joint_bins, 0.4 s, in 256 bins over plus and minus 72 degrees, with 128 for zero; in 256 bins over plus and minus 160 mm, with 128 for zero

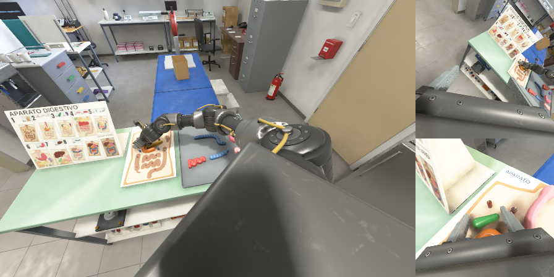R joints 58 31 -73 75 -28 -34 -95, 731 -201 877, 70 19 -69, 26 -97 0, 68. L joints 62 115 -43 143 -42 8 -44, 375 432 1214, 72 -30 -63, -13 -95 29, 110. Torso joints 795. Base. Head -50 49. Camera 100 -60 1488, 42 -51 -75, -77 -64 0

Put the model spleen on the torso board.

129 129 129 130 125 127 130 168 128 128 128 128 128 128 128 255 128 128 128 128 128 128
